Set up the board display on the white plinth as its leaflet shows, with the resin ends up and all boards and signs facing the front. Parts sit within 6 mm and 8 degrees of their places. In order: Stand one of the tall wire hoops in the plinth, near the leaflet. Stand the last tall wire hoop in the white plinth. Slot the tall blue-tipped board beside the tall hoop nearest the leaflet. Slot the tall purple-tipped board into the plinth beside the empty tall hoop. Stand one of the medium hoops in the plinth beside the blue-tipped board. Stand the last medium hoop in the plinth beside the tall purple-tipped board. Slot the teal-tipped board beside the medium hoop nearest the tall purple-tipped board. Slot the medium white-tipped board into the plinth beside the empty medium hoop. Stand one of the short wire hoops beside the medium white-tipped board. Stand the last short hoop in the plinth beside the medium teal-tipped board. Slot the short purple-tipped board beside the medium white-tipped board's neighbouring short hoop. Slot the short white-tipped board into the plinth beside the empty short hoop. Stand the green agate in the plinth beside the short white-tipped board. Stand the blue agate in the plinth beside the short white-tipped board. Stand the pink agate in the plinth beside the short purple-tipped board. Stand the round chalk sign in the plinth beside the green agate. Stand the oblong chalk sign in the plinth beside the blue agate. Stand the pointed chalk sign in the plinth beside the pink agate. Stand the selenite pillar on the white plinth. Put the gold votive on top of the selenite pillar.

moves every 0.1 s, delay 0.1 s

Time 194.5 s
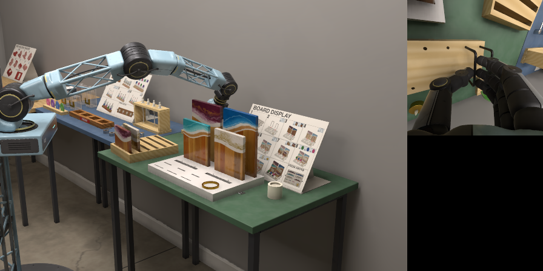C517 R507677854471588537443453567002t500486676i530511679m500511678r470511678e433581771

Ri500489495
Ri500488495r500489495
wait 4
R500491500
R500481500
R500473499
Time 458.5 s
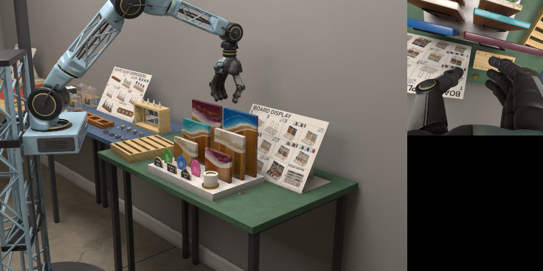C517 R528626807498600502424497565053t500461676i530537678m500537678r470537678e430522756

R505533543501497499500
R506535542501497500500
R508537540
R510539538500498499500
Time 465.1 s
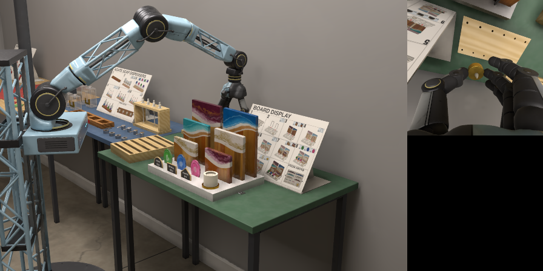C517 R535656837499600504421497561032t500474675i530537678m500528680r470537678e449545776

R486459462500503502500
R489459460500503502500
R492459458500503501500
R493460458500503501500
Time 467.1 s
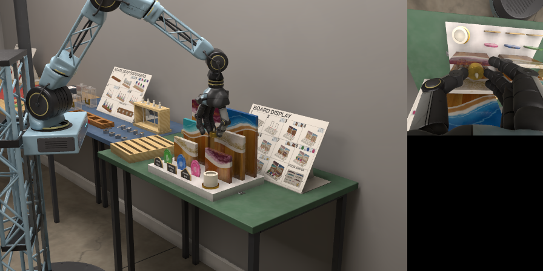C517 R512647742499600504435496576032t500474675i530537678m500528680r470537678e416514731

R493537462500501500500e510511483
R493537465
R494534472
R496529482
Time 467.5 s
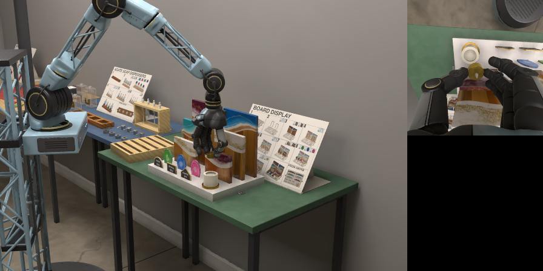C517 R509663726498600504436496576032t500474675i530537678m500528680r470537678e421519724

R498522490
R498517495
R499510498
R499505500
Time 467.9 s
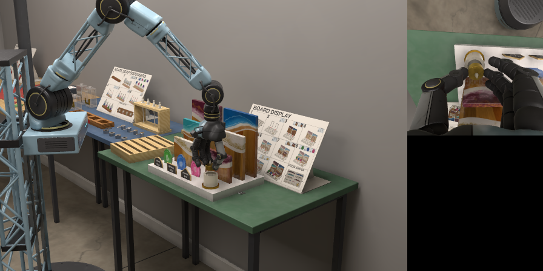C517 R508672722499600504436496576032t500474675i530537678m500528680r470537678e425524720

hold
R500500500
hold
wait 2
R500500500501500501500
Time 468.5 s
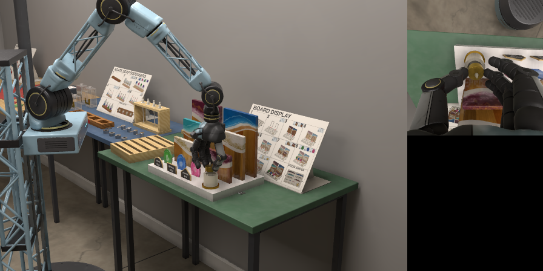C517 R508673722499600504436496576032t500474675i530537678m500528680r470537678e425524720

R501501499502500502500
R502502498504500504500
R502503499504500504500
R501504499503500502500
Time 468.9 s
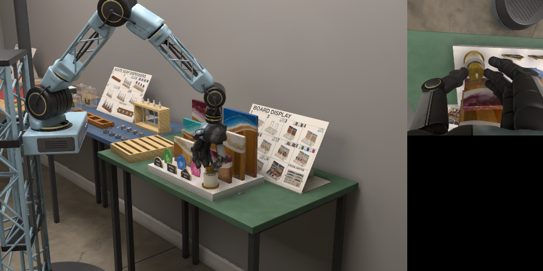C517 R509673722495600507436491576032t500474675i530537678m500528680r470537678e427526718

R500505500
R500504500
R500504500
R500504500
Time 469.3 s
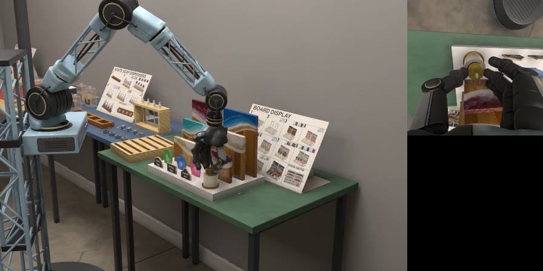C517 R509675722494599509436489576032t500474675i530537678m500528680r470537678e428528716

R500504500
R500505501
R500505501
R500500500t500499501m500495498
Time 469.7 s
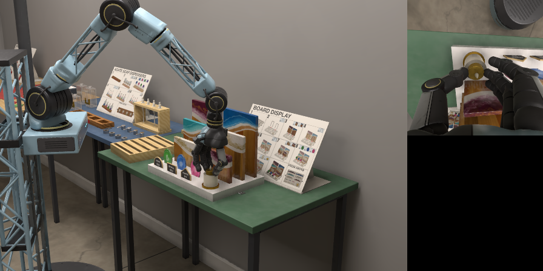C517 R509677722494599509436489576031t500474675i530537678m500529680r470537678e429529715

Rt500498502m500492497
Rt500497503m500490497
R499500500t500499502m500488497
Rt500502500m500488496
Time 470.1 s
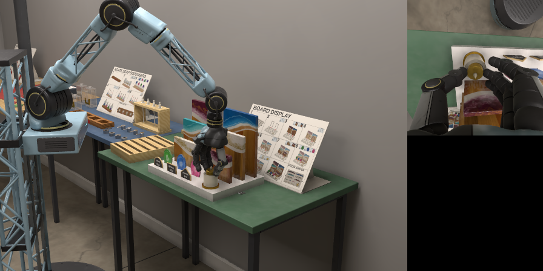C517 R509677722494599509436490576033t500470677i530537678m500527678r470537678e429529715

Rt500506498m500488496
Rt500508497m500490497
Rt500504499m500496499
R500500500t500499500m500500501
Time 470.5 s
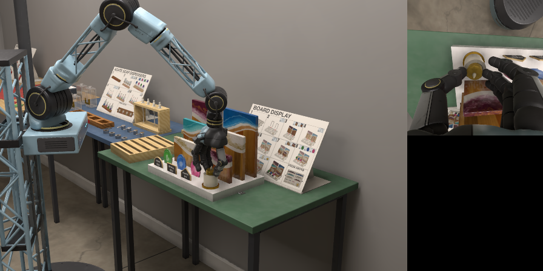C517 R509677722494599509436489576032t500470677i530537678m500525678r470537678e429529715

Ri500501500m500501500r500501500
Rt500498501
Ri500502500m500500499r500502500
Rt500497500i500503500m500501499r500503500
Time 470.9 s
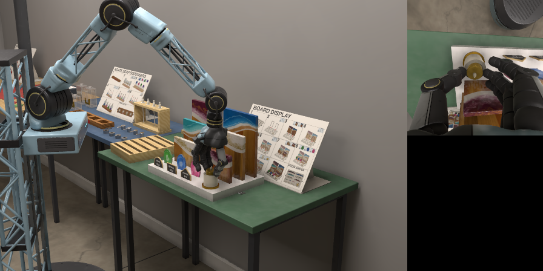C517 R509677722494599509436489576036t500468678i530537678m500527679r470538678e429529715

Rt500493500i500506500m500507500r500506500
R500500500t500490498m500508500
Rt500492498i500503500r500503500
R500499500t500498498i500499500r500500501
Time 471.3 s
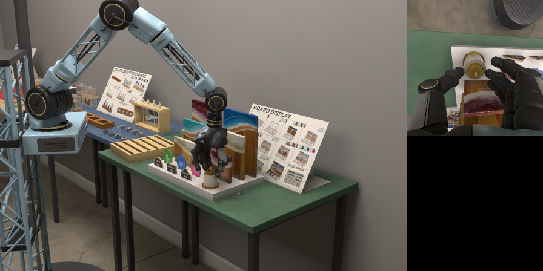C517 R509677722494599509436489576049t500461677i530543678m500533678r470543678e429529715

R500493500t500502499r500498500
R500486500i500497500
R500479500t500502500r500497500
R499474500i500497500r500497500
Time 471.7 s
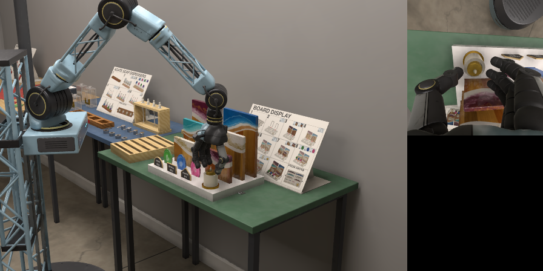C517 R509673722494599509436489576051t500461676i530541678m500535678r470542678e427527716

R497470497i500497500r500497500
R494467495i500497500r500497500
R490467492i500497500r500497500
R487470489i500497500r500497500
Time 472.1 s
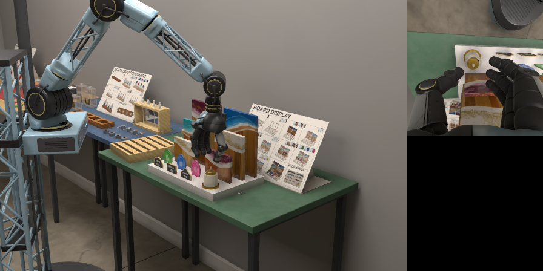C517 R507660720494599509436490576050t500462676i530538678m500535678r470538678e421521717

R486477487
R485483487
R488488490r500499500
R491491492
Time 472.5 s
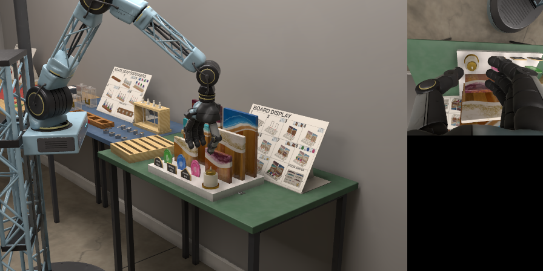C517 R501651715494599509436490576050t500462676i530535678m500535678r470536678e412515717

R495495495
hold
hold
hold
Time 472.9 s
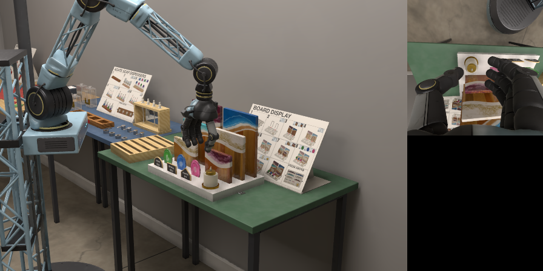C517 R499649714494599509436489576050t500462676i530535678m500535678r470536678e409514717

hold
hold
hold
hold
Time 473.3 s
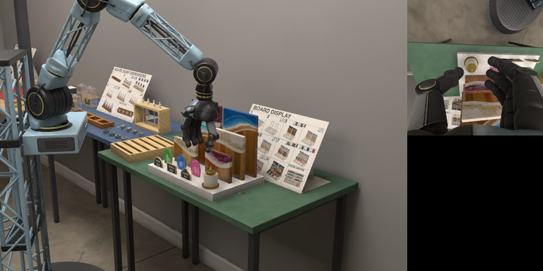C517 R499649714494599509436489576050t500462676i530535678m500535678r470536678e409514717

hold
hold
hold
hold
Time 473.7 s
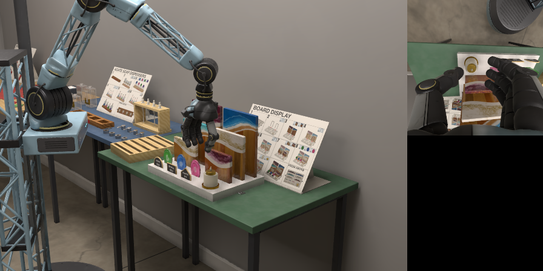C517 R499649714494599509436489576050t500462676i530535678m500535678r470536678e409514717

done
